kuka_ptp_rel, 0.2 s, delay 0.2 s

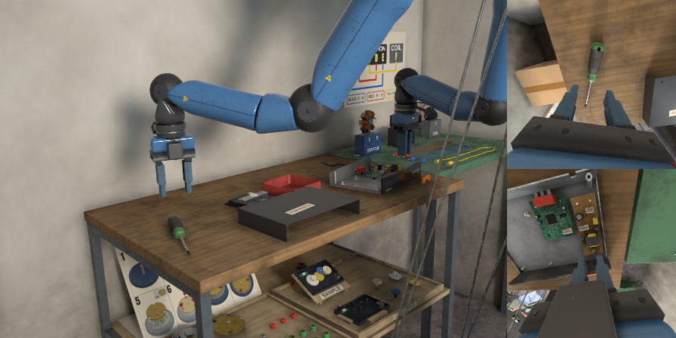R joints 13 1 105 0 -106 -22, 431 -297 87, 1 0 -100, 16 -99 0, 20. L joints 35 25 79 0 -104 125, 495 502 122, 1 0 -100, -34 -94 0, 48. Torso joints 734. Base. Camera -465 1035 427, 76 -61 -24, -63 -77 -4

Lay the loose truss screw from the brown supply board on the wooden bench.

R: PTP_REL {A1 0.10, A2 -0.14, A3 -0.78, A4 -0.02, A5 0.85, A6 -0.12}
L: PTP_REL {A1 0.01, A2 -0.07, A3 0.17, A4 0.01, A5 -0.07, A6 -0.01}
